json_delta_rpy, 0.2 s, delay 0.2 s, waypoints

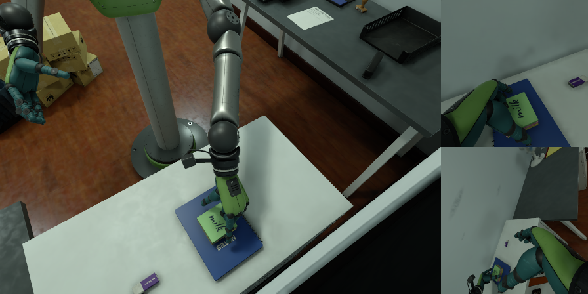R 535 -185 289, 68 70 -21, 60 -70 -40, 96, tips 15 -12 123, 21 106 124, 4 106 125, -13 107 122, -28 104 102. L 819 132 52, 15 -37 -92, -94 -35 -1, 71, tips 15 12 123, 15 -104 124, 6 -44 70, -10 -41 61, -22 -40 56. Camera 1031 86 714, -54 14 -83, 23 97 1

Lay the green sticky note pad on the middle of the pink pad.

{"right": {"position": {"x": -0.1, "y": 0.2, "z": 0.1}}, "left": {"position": {"x": -31.4, "y": 4.7, "z": 65.8}, "rotation": {"roll": 0.0, "pitch": -0.1, "yaw": 0.0}, "thumb": {"thumb_x": 0.0, "thumb_y": 0.8, "thumb_z": 0.0}, "index": {"index_x": 0.0, "index_y": -1.5, "index_z": -0.1}, "middle": {"middle_x": 0.0, "middle_y": 0.2, "middle_z": 3.8}, "ring": {"ring_x": 0.1, "ring_y": 1.7, "ring_z": 3.0}, "little": {"little_x": 0.8, "little_y": 0.7, "little_z": 3.1}}}
